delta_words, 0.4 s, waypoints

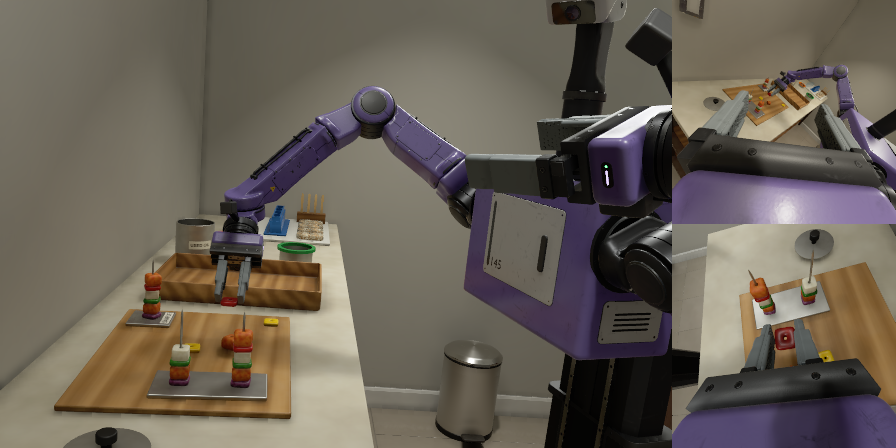R -165 340 1037, 2 67 -74, -100 0 -2, 30. L 164 22 527, -59 9 80, 74 -33 59, 94. Base. Camera 481, 2 19 98, 100 -8 0

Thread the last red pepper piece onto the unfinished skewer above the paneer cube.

R left 45 up 40 near 95 ccw 1 close 3 L right 0 tipaway 0 B500500500
